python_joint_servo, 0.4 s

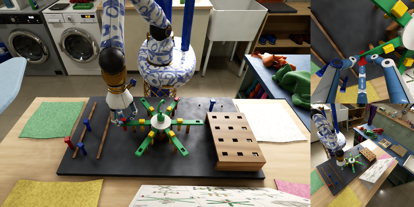R joints 42 36 33 99 -24 52 -32, 516 -145 103, 0 -1 -100, 83 56 0, 16, tips 0 -15 147, 14 8 146, -14 8 147. Torso joints 531. Base. Camera 967 -8 614, -73 -2 -69, -2 100 -1
arm.servo_j([0.730, 0.626, 0.576, 1.728, -0.425, 0.912, -0.565])
arm.gripper.move(0.016)
arm.move_thumb(0.000, -0.015, 0.147)
arm.move_index(0.014, 0.008, 0.146)
arm.move_middle(-0.014, 0.008, 0.147)
torso.move(0.531)
base.move(0.000, 0.000, 0.000)

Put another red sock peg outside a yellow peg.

arm.servo_j([0.724, 0.635, 0.569, 1.735, -0.433, 0.894, -0.559])
arm.gripper.move(0.019)
arm.move_thumb(0.000, -0.016, 0.147)
arm.move_index(0.016, 0.009, 0.146)
arm.move_middle(-0.016, 0.009, 0.147)
